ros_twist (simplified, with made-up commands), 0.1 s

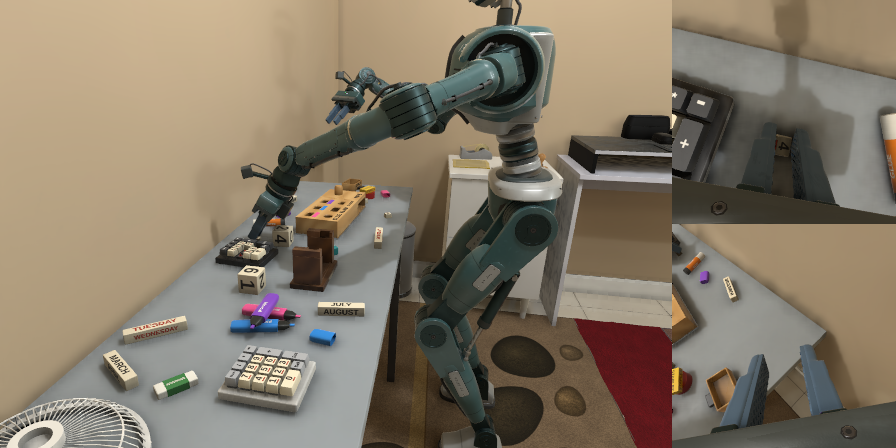R 535 -265 209, 43 63 -64, 82 -57 0, 29. L 579 367 24, 51 0 -86, 0 -100 0, 15. Base. Camera 163 1322 426, 21 -91 -35, -98 -22 0

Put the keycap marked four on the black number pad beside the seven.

right_twist: {linear: {x: 0.000, y: 0.000, z: 0.000}, angular: {x: 0.00, y: 0.00, z: 0.00}}
right_gripper: {position: 0.029}
left_twist: {linear: {x: 0.000, y: 0.001, z: 0.100}, angular: {x: 0.00, y: 0.00, z: 0.00}}
left_gripper: {position: 0.010}
cmd_vel: {linear: {x: 0.000, y: 0.000}, angular: {z: 0.00}}
